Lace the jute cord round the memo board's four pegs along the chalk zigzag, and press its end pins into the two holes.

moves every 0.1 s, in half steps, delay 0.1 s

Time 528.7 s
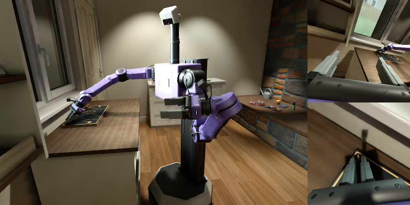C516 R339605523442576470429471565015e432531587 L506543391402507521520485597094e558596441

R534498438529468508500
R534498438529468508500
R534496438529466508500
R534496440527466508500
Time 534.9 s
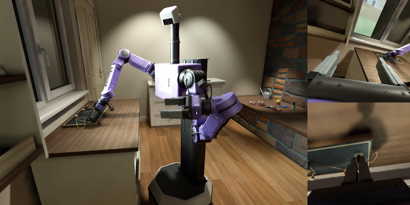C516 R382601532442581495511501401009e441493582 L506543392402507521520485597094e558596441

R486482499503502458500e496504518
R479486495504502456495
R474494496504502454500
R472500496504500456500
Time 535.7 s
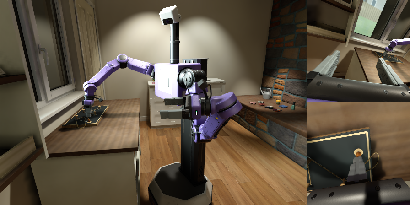C516 R374601531486599498510500400000e435506583 L506543391402507521520485597094e559596442

R500518500500500498500
R502516500
R500516500
R500520500
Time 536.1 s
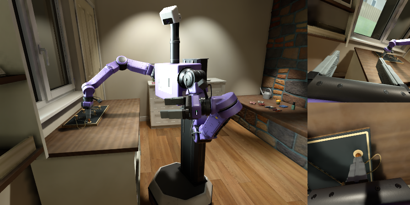C516 R374603531486599498509500400000e435508582 L507543392402507521520485597094e558596442

R500524502
R500526500
hold
hold
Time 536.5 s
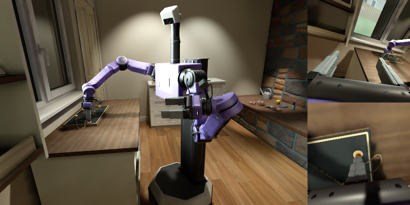C516 R374603531486599498509500400000e434508582 L507543392402507521520485597094e559596442

hold
R498528500 L494500499
R498532500
R498536500
R498538502
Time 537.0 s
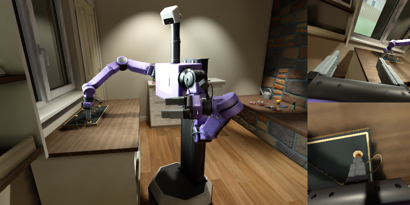C516 R374603531486599498509500400000e434509582 L507543392402507521520485597094e559596442

R498538502
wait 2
R498540502
R497542503
R497546503
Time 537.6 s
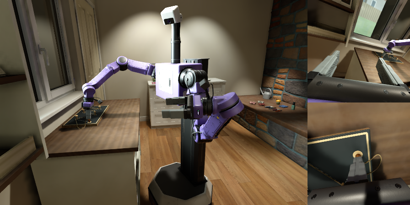C516 R374603531485599498509499400000e434509582 L508543392402506521520485597094e559596442

L488502499
R496540499
hold
hold
R498514500
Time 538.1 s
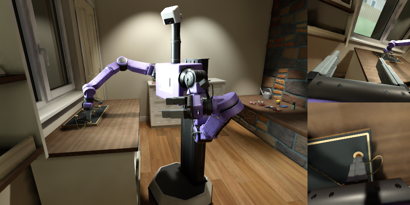C516 R374605531485599498509500400000e434509582 L508543392402506521520485597094e558596442

R500488500500500500517
R508464502
R520442504498500502537e518450520
R539422510e526436532
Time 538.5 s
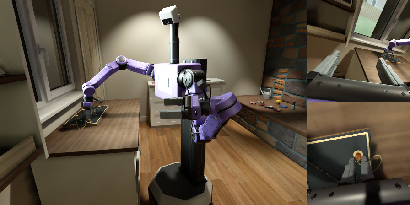C516 R375600531486599498509500400037e436504584 L506543391402507521520485597094e558596441

R555414518500500500513
R564416524
R568424527502500498507
R562434526
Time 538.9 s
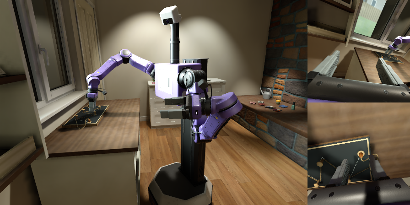C516 R386585535485599498510499400057e443492593 L506543391402507521520485597094e558596441

R553444520500500498503
R538460514
R525476509
R511490505
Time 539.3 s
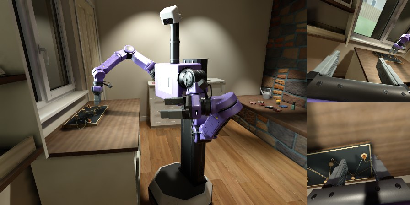C516 R394576538486599498510499400060e448486599 L506543392402507521520485597094e558596441

R503496503
hold
hold
hold
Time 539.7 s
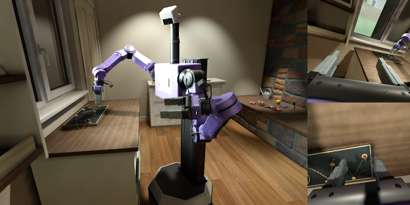C516 R394576538486599498510499400060e448486600 L506543391402507521520485597094e558596441

hold
hold
hold
hold
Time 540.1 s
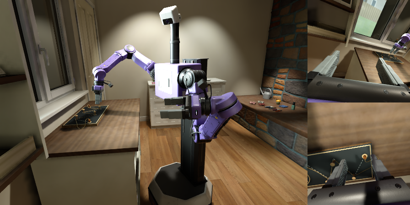C516 R394576538486599498509499400060e448486600 L506543391402507521520485597094e558596441

hold
hold
hold
hold
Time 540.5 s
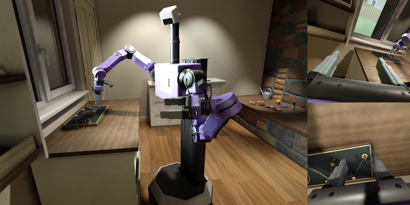C516 R394576538486599498509499400060e448486600 L506543391402507521520485597094e558596441

done
